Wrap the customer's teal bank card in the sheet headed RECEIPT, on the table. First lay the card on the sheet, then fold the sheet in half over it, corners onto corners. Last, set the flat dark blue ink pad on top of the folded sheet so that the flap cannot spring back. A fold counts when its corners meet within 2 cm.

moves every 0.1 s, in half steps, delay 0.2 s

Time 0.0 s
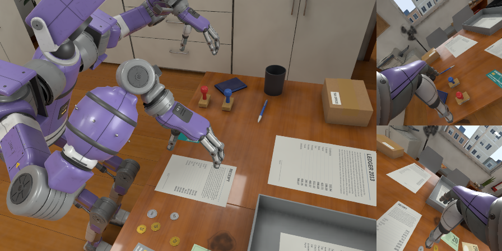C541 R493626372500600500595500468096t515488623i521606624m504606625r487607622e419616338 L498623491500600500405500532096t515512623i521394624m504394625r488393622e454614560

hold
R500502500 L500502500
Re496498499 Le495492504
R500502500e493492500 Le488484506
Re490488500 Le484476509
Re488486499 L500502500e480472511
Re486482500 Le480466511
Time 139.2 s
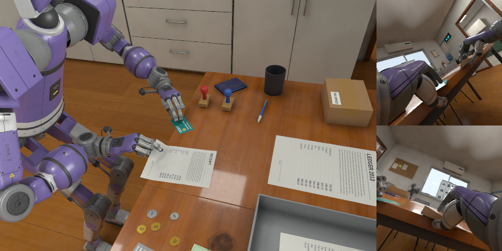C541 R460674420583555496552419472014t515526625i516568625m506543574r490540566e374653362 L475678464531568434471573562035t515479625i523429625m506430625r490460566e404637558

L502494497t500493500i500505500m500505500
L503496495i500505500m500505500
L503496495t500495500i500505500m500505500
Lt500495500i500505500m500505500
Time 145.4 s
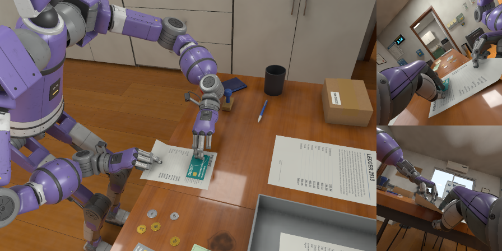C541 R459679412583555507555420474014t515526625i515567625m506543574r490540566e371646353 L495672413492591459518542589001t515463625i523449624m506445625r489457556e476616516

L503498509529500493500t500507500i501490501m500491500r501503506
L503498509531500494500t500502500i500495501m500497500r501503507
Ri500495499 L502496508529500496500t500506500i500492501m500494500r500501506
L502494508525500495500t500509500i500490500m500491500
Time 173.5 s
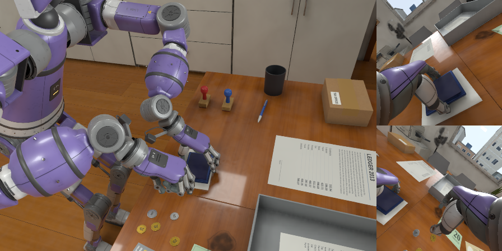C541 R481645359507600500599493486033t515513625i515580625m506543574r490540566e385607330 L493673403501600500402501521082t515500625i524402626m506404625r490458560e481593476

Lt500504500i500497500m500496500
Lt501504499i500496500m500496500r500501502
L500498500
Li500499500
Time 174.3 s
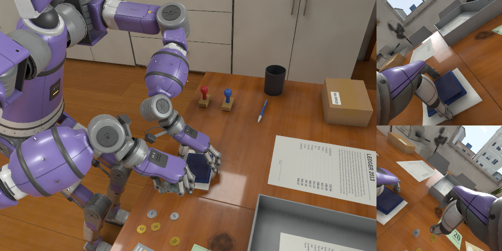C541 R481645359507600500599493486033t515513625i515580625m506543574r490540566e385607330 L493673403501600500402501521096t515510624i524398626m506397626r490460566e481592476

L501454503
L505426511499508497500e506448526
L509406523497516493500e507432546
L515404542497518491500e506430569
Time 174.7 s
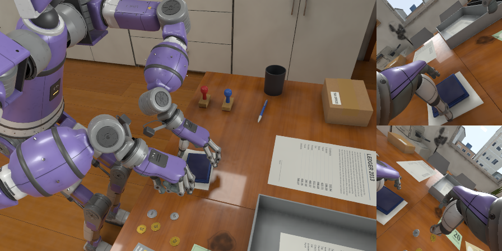C541 R481645359507600500599493486033t515513625i515580625m506543574r490540566e385607330 L493663404502600499403502523096t515510624i524398626m506396626r490460566e481586479

Re500494500 L522414559497518491500e502440589
L529428574497520491500e497450607
L530444579498518492500
L526456569499514494500
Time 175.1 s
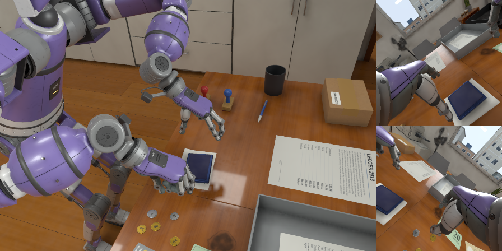C541 R481645359507600500599493486033t515513625i515580625m506543574r490540566e385606330 L498645415509599496407510536096t515510624i524398626m506396626r490460566e482573497

L516476547499510497500
L510490524499506497500
L504498508
hold
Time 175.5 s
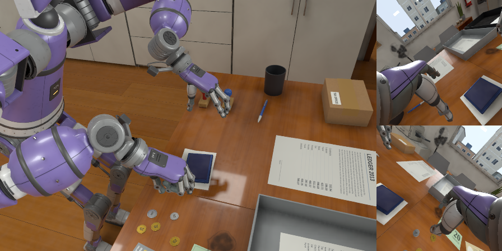C541 R481645359507600500599493486033t515513625i515580625m506543574r490540566e385606330 L502638426512599494411514544096t515510624i524398626m506396626r490460566e480571512

hold
hold
hold
hold
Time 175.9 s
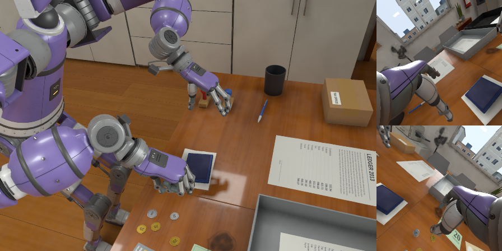C541 R481645359507600500599493486033t515513625i515580625m506543574r490540566e385606330 L503638426512599494411514544096t515510624i524398626m506396626r490460566e480571513

hold
hold
hold
hold
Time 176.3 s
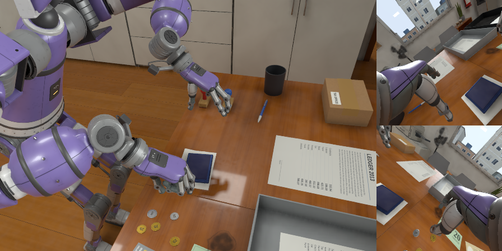C541 R481645359507600500599493486033t515513625i515580625m506543574r490540566e385606330 L503638426512599494411514544096t515510624i524398626m506396626r490460566e480571513

done
